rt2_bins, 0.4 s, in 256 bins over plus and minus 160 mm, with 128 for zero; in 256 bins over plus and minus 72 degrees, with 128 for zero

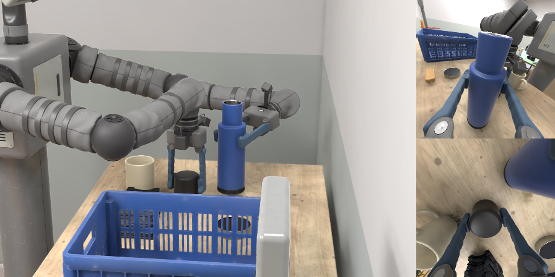R 484 -6 935, 0 0 -100, 98 -17 0, 71. L 591 59 1055, -49 -85 -18, -87 50 0, 70. Camera 880 -1697 1656, -19 93 -32, 98 20 0

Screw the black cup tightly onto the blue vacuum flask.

0 128 128 128 128 128 128 129 128 128 128 128 128 128 130
